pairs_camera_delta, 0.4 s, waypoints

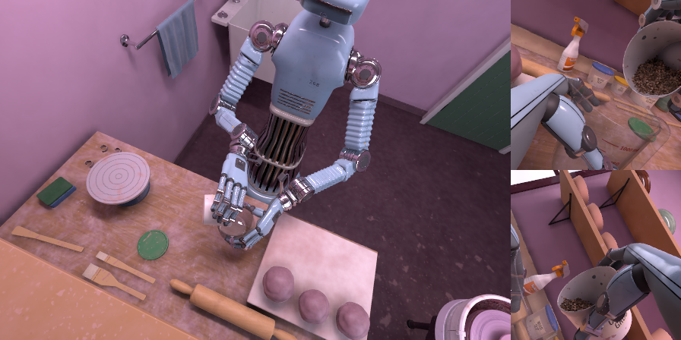R -93 110 661, -57 79 23, 22 41 -88, 92, tips 16 35 129, 26 144 128, 7 143 128, -11 141 123, -28 142 106. L -63 173 768, -91 -8 42, 30 -82 49, 105, tips 16 -30 127, 24 -152 126, 6 -151 127, -11 -148 122, -28 -148 106. Camera 850, 12 -48 -87

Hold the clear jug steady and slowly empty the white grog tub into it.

R: position x=+5 y=+0 z=-1 rotation rx=-0.1 ry=-5.5 rz=+3.0 grip=-16 thumb thumb_x=+1 thumb_y=+6 thumb_z=+1 index index_x=+0 index_y=-7 index_z=+1 middle middle_x=+0 middle_y=-2 middle_z=+0 ring ring_x=+0 ring_y=-1 ring_z=+0 little little_x=+0 little_y=+0 little_z=+0 | L: position x=+0 y=+0 z=+0 rotation rx=+0.0 ry=+0.0 rz=+0.0 grip=-15 thumb thumb_x=+1 thumb_y=-9 thumb_z=+1 index index_x=-1 index_y=+7 index_z=+2 middle middle_x=+0 middle_y=+4 middle_z=+1 ring ring_x=+0 ring_y=+1 ring_z=+0 little little_x=+1 little_y=+0 little_z=+0
